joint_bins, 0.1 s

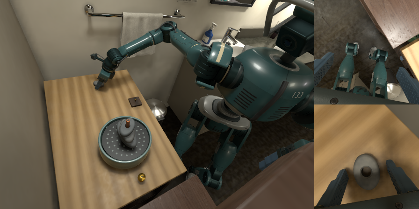R joints 93 138 -114 97 -113 48 42, 63 -724 19, 13 -40 -91, -95 -31 0, 67. L joints 118 26 -92 109 -63 91 -97, 357 50 284, 0 0 -100, 0 -100 0, 110. Torso joints 386. Base. Camera 622 -310 640, -68 -7 -73, -32 92 20

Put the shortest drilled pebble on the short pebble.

128 128 128 128 128 128 128 156 128 128 128 128 128 128 128 255 128 128 128 128
